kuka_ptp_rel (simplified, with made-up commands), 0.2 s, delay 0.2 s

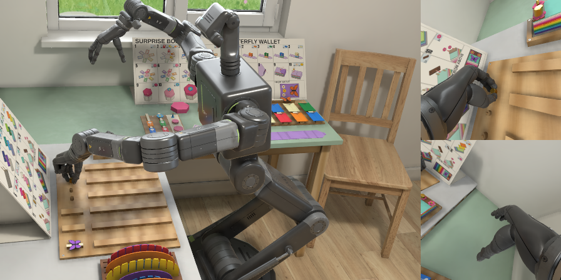R joints 100 99 -59 122 -88 84 -155, 368 -429 255, 0 0 -100, 100 0 0, 96, tips 15 -12 123, 21 106 124, 4 106 125, -13 107 122, -28 104 102. L joints 102 22 -111 85 93 -34 3, 559 -14 15, 0 0 -100, -51 86 0, 8, tips 14 -35 124, 25 -57 126, 7 -58 125, -10 -40 59, -21 -40 54. Torso joints 192. Base. Camera 711 1493 1060, -33 -80 -50, -94 33 10

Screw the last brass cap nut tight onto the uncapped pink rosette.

R: PTP_REL {A1 0.16, A2 -0.01, A3 0.22, A4 -0.11, A5 0.16, A6 0.24, A7 -0.08}
L: PTP_REL {A1 4.72, A2 -1.71, A3 -3.55, A4 3.69, A5 -6.14, A6 0.98, A7 15.41}
L: GRIP(0.0)
L: SET_thumb({thumb_x 0.9, thumb_y -0.3, thumb_z 0.1})
L: SET_index({index_x -0.3, index_y 1.2, index_z 0.2})
L: SET_ring({ring_x 0.0, ring_y -0.7, ring_z -1.3})
L: SET_little({little_x -0.2, little_y -0.8, little_z -1.7})
SET_torso({t1 -1.3})
